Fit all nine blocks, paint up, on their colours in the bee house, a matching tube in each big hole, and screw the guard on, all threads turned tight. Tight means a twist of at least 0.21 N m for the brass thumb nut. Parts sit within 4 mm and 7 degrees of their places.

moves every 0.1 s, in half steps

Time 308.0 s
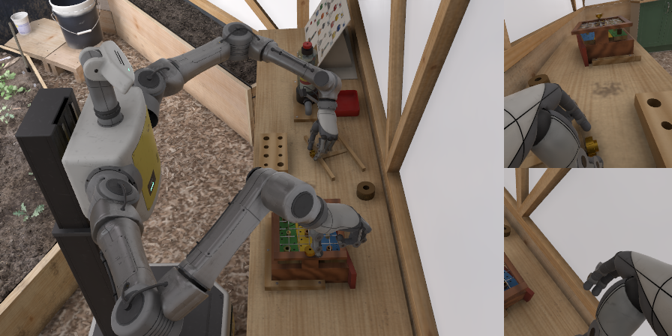C543 R526733428500600500595500531065t512510634i525592635m507592635r489543571e432721382 L528813591460591487470500595024t514477634i516421635m507453580r489457572e468740656

hold
Li500504500
Lt500497500i499504500
hold
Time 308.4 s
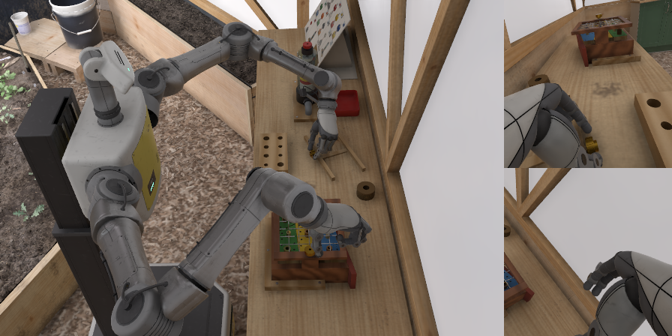C543 R526733428500600500595500531065t512510634i525592635m507592635r489543571e432721382 L528812591460591487470500595017t515473634i516426635m507453580r489457572e468740656

Lt501497500i500504500
Li500505500
Lt500497500
Li500505500
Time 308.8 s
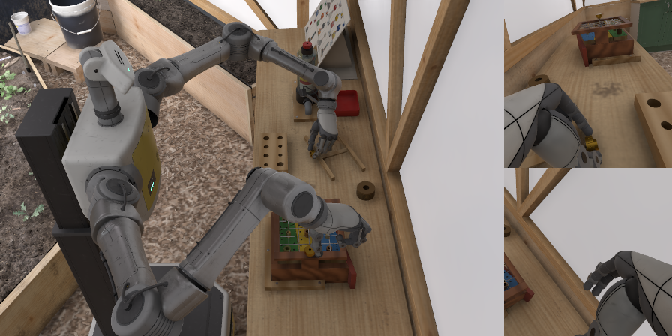C543 R526733428500600500595500531065t512510634i525592635m507592635r489543571e432721382 L528812591460591487470500595013t515471634i516430635m507453580r489457572e468740656

Lt500502500i501503500
Lt500498500i501504499m500500499r500500499
Lt500492498i501507497m500500497r500500497
Lt501487497i501509497m500500496
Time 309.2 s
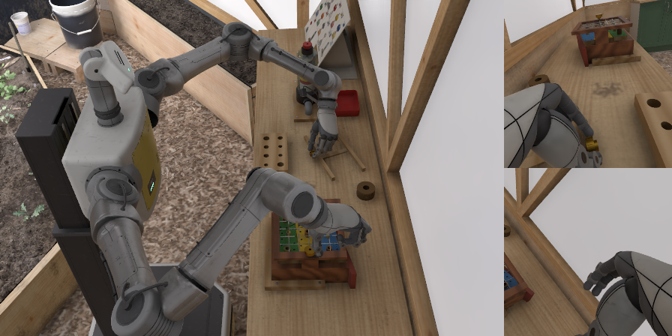C543 R526733428500600500595500531065t512510634i525592635m507592635r489543571e432721382 L528812591460591487470500595012t515471634i517433635m507453579r489457570e468740656

Lt501488497r500500497
Lt501489498i501509498m500500497r500500497
Lt501490498m500500497r500500497
Lt501490497m500500497r500500497
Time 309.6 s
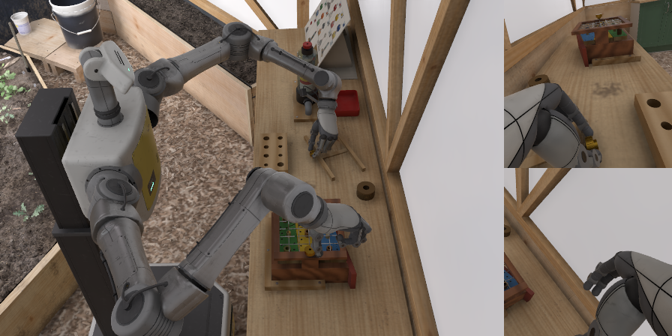C543 R526733428500600500595500531065t512510634i525592635m507592635r489543571e432721382 L528812591460591487470500595010t515469634i517433635m507453575r489457566e468740656

Lt501490497m500500497r500500497
L498498501t501494499i501506499m500500497r500499497
L496488499
L494474500
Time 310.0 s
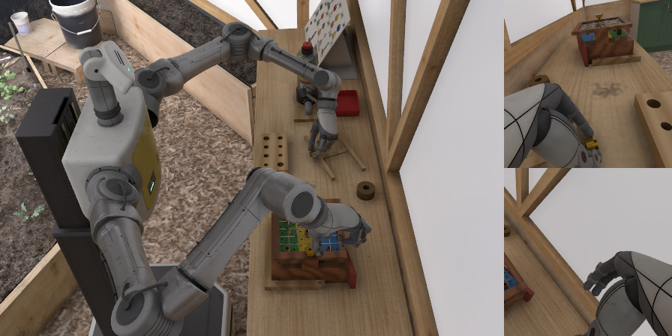C543 R526733428500600500595500531065t512510634i525592635m507592635r489543571e432721382 L528812591460591487470500595008t516468634i517434635m507453571r489456563e468740656

L493464498t501493499i501506498r500499501
L494462500t500496499i501505498r500499500
L496474499t500496499i501505499m500499499
Lt499503502i499497502m500500509r500502508
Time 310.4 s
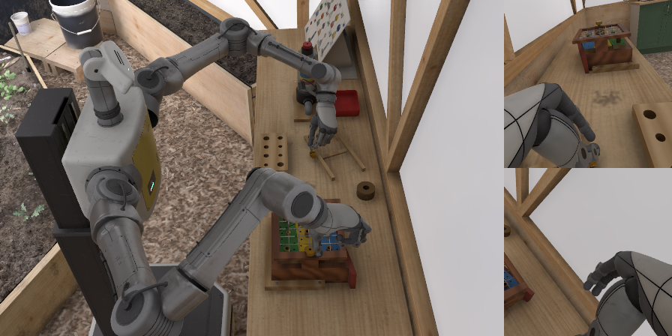C543 R526733428500600500595500531065t512510634i525592635m507592635r489543571e432721382 L527805591460591487470500595000t517461632i518442633m507452571r489455563e467737657

Lt500502502i499497502
Lt500500502i499499502r500501507
Lt501496501i500503501
Lt501495500i501505500
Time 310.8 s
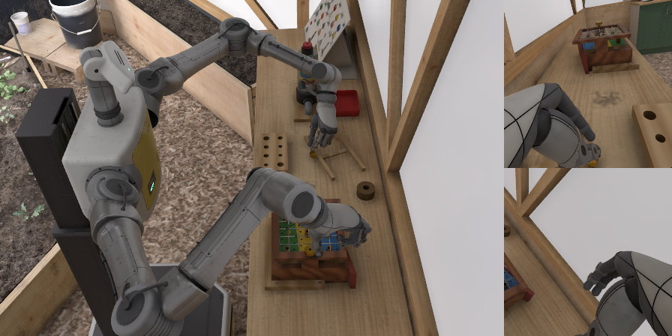C543 R526733428500600500595500531065t512510634i525592635m507592635r489543571e432721382 L527805591460591487470500595000t516462635i517440636m507453580r489457571e467737657

Lt500500499i500499500
L500500508504502499500t499505499i499492499
L504500515508504498500t498509500i498488500
L507500519508506498500t498511500i499487500
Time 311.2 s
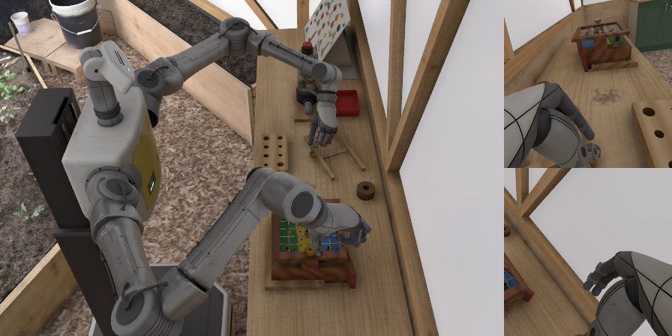C543 R526733428500600500595500531065t512510634i525592635m507592635r489543571e432721382 L528805592460591490471498596004t516464634i517435635m507453580r489457572e467736657

L509502518508506498500t498511500i499488500e516494485
L509502518508506498500t499510500i500490500
L509500516508506498500
L507500517508506498500
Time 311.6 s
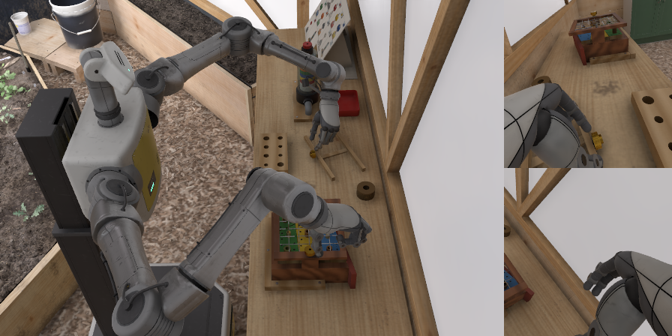C543 R526733428500600500595500531065t512510634i525592635m507592635r489543571e432722382 L530806596461592496475493597023t514476634i516422636m507453580r489457572e469735655

L505502517508504500500
hold
L501500504502502499500
L498498501
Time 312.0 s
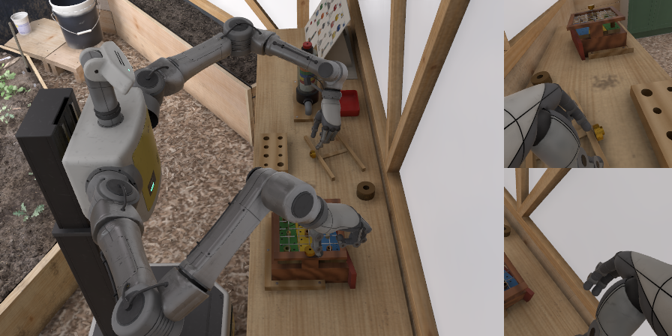C543 R526733428500600500595500531065t512510634i525592635m507592635r489543571e432722382 L531806599461592500477490597024t514477634i516421636m507453580r489457572e470735654

hold
hold
hold
L498508501
L498516501
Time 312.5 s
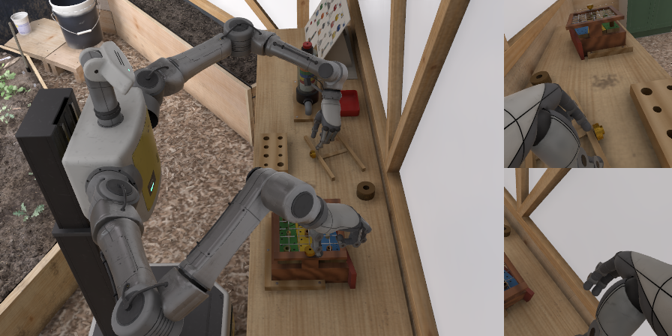C543 R526733428500600500595500531065t512510634i525592635m507592635r489543571e432722382 L531807599461592501478490597024t514477634i516421636m507453580r489457572e470735654

L496518501
L494514500
L489506499
L485500498
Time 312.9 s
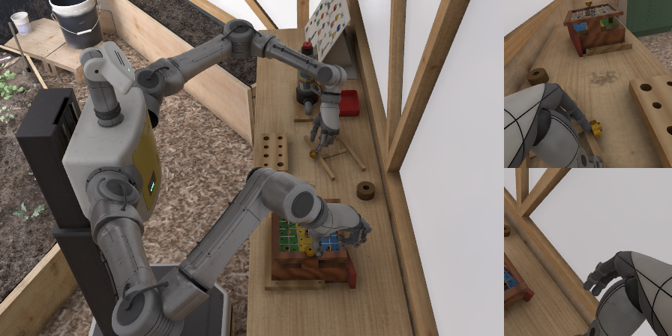C543 R526733428500600500595500531065t512510634i525592635m507592635r489543571e432722382 L530810598461592501478490597024t514477634i516421636m507453580r489457572e470737654

L485498498
L485498498
L485498498
L485498498
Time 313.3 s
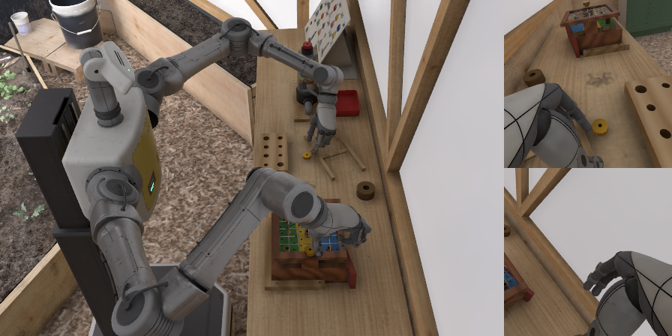C543 R526733428500600500595500531065t512510634i525592635m507592635r489543571e432722382 L527810598461592501478490597024t514477634i516421636m507453580r489457572e468736656

L485500498
L485498500
L487496499
L489490499
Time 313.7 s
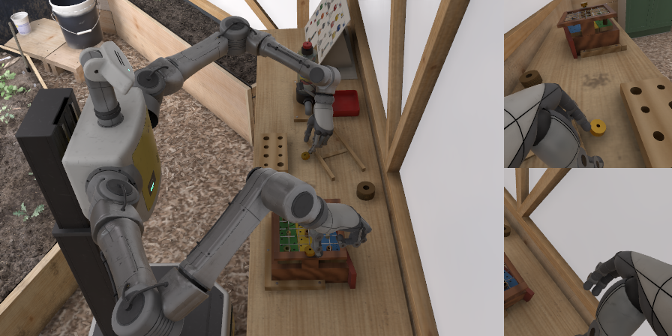C543 R526733428500600500595500531065t512510634i525592635m507592635r489543571e432722382 L525810597461592501477490597024t514477634i516421636m507453580r489457572e466736657

L496480499
L502470501
L507466502
L506468500e508484491
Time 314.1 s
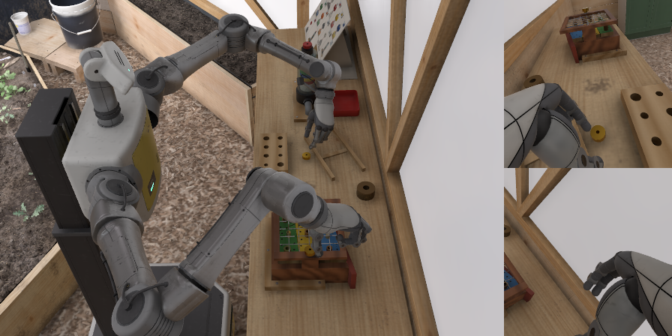C543 R526733428500600500595500531065t512510634i525592635m507592635r489543571e432722382 L526804598461592501477490597024t514477634i516421636m507453580r489457572e466734658

L502480501
L500492500
L498498501
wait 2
Lt499503501i500495501m499500505
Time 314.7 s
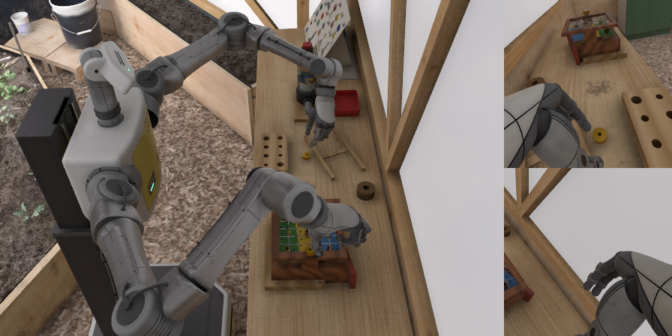C543 R526733428500600500595500531065t512510634i525592635m507592635r489543571e432722382 L526802598461592501478490597024t514477634i516421636m507453580r489457572e466732657

Lt498513502i501484502m499496522
Lt496524500i504478501m498473545
Lt496527498i507477499m499447548
Lt497520497i507483498m499446530
